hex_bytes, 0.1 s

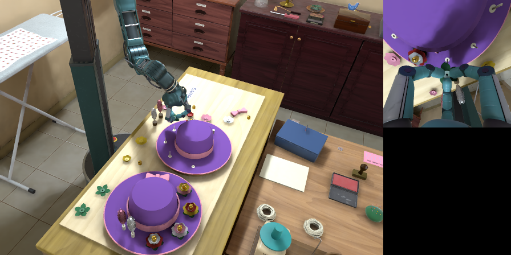R -26 897 1029, 0 100 0, -100 0 -9, 12, tips 0 -14 136, 13 7 136, -12 7 136. Base. Camera 1001, 4 68 74, 100 -5 0

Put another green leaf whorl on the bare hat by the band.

7F680989E800800800FFF800800800800800800800800800800800800
